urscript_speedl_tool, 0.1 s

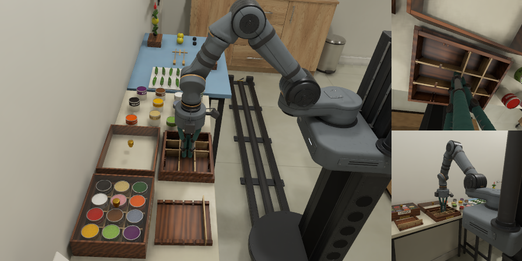R 27 775 902, 0 100 2, -87 -1 50, 9. Base. Camera 802, 4 60 80, 100 -7 0

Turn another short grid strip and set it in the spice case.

speedl(in_tool([0.000, 0.000, 0.000, 0.00, 0.00, 0.00]), a=5)
rq_move(255)
set_base([0.000, 0.000, 0.00])
